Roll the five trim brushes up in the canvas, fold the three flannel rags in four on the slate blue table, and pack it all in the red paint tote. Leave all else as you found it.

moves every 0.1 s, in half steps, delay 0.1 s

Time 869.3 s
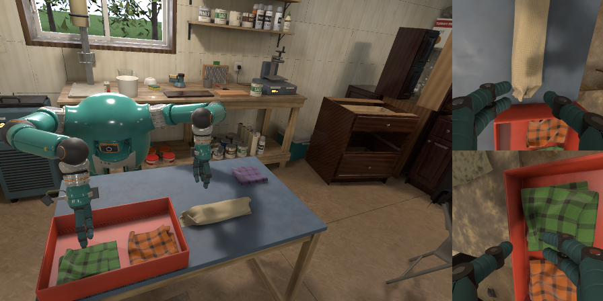C528 R421641370519590460461544581037t500472646i512527647m488527647e346599430 L495634442508598482542480412041t500529646i512471647m488471647e500595524

L555506569506500502500e518498560
L555506569506500502500e515500558
L555508569508500503500
L555508569508500503500
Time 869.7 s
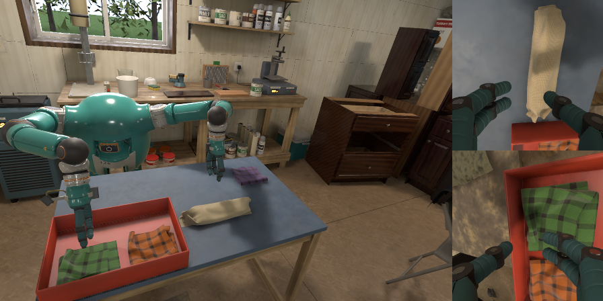C528 R421641370519590460461544581037t500472646i512527647m488527647e346599430 L507635458506599487543485411041t500529646i512471647m488471647e504595537

L555506569509500502500
L556508567509500502500
L556512565508500503500
L557518563508500503500
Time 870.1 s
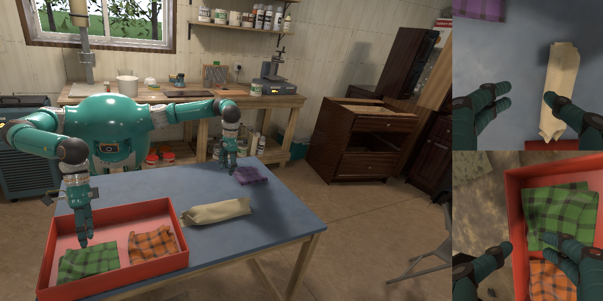C528 R421641370519590460461544581037t500472646i512527647m488527647e346599430 L518637473504600492543491410041t500529646i512471647m488471647e506596548

L561524558506500502500
L562532554506500502500
L562536551508500503500
L563536550508500503500
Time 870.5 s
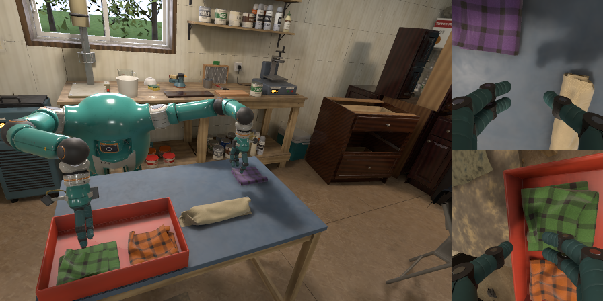C528 R421641370519590460461544581037t500472646i512527647m488527647e346599430 L533643487501600497543497410041t500529646i512471647m488471647e506598557

L563536550508500503500
L563536552507500501500
L560534550507500501500
L550528540506498502500
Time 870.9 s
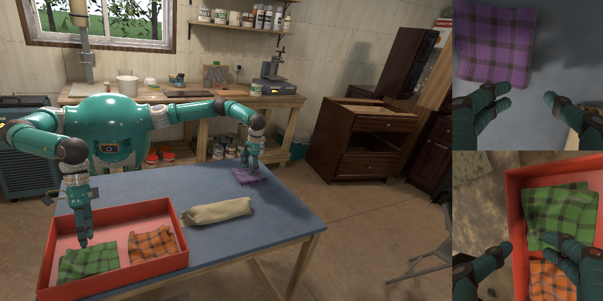C528 R421641370519590460461544581037t500472646i512527647m488527647e346599430 L544650497499600502543502410041t500529646i512471647m488471647e507600558

L535520527
L517510514503500500500
hold
L500500500
